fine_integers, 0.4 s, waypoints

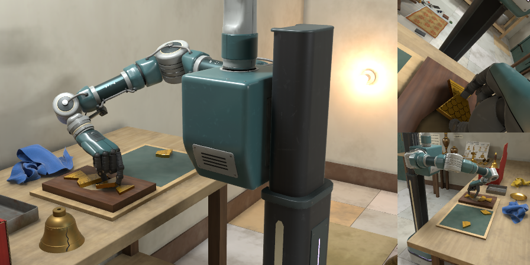R 433 32 56, -16 -2 -99, -99 -3 16, 21, tips 15 22 124, 15 71 126, 7 45 63, -10 43 56, -22 42 51. Base. Camera -559 895 571, 60 -75 -29, -78 -63 -1
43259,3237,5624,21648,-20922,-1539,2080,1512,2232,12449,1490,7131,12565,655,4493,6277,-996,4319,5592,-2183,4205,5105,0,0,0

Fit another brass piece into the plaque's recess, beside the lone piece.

43235,3196,5052,21648,-20930,-1539,555,1560,3066,12292,1608,6309,12406,656,4495,6268,-1006,4343,5567,-2146,4210,5118,4,0,1
